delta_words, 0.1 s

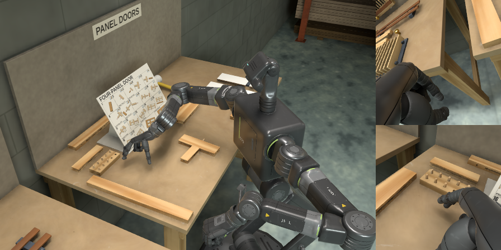R -212 1043 1246, -13 89 -44, -96 0 28, 96, tips 15 -12 123, 24 106 124, 7 106 125, -10 40 66, -21 39 60. L 99 1031 806, 0 100 0, 100 0 -3, 4, tips 15 -33 125, 16 -60 126, 7 -44 74, -10 -40 66, -22 -39 59. Base. Camera 1100, 1 57 82, 100 -1 0

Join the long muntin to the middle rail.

R left 9 up 3 away 3 tipaway 1 cw 1t500502501i500497501m500497500r500500500l500499499 L right 1 tipaway 0 open 1t500499500i500500500m500500500r500500500l501501500 B500500500
